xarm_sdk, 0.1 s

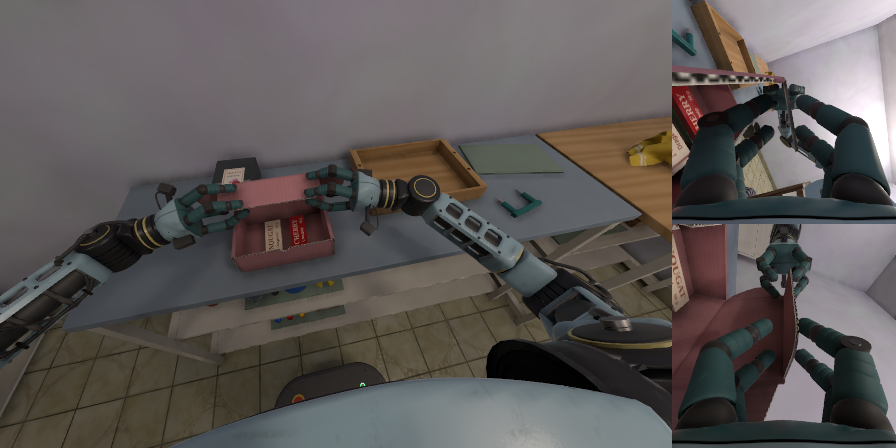R 465 -38 192, 22 97 7, -32 0 95, 22, tips 18 -18 131, 19 20 131, -19 19 131, -19 -17 131. L 462 114 192, 24 -97 7, -32 0 95, 21, tips 19 19 131, 19 -18 131, -19 -18 131, -19 20 131. Base. Camera 126 -15 513, 60 -13 -79, -21 -98 0
right.set_servo_cartesian([464.6, -38.4, 192.5, 85.5, 17.9, 165.8])
right.set_gripper_position(167)
right.move_thumb(18.5, -18.5, 130.8)
right.move_index(18.6, 19.7, 131.4)
right.move_middle(-18.6, 19.1, 131.1)
right.move_ring(-18.6, -17.4, 130.7)
left.set_servo_cartesian([461.7, 113.5, 192.2, 85.5, -17.8, 15.1])
left.set_gripper_position(161)
left.move_thumb(18.5, 19.1, 130.7)
left.move_index(18.6, -18.2, 130.9)
left.move_middle(-18.6, -18.2, 130.7)
left.move_ring(-18.6, 19.7, 131.3)
base.move(0.0, 0.0, 0.0)

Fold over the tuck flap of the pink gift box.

right.set_servo_cartesian([468.4, -40.7, 203.4, 88.5, 5.4, 166.4])
right.set_gripper_position(259)
right.move_thumb(18.5, -22.5, 130.6)
right.move_index(18.6, 27.9, 130.3)
right.move_middle(-18.6, 22.3, 131.0)
right.move_ring(-18.6, -22.8, 130.6)
left.set_servo_cartesian([465.3, 115.3, 203.0, 88.9, -5.5, 14.4])
left.set_gripper_position(218)
left.move_thumb(18.5, 22.8, 130.5)
left.move_index(18.6, -22.6, 130.7)
left.move_middle(-18.6, -21.7, 131.3)
left.move_ring(-18.6, 29.7, 129.3)
base.move(-0.1, 0.2, 0.0)
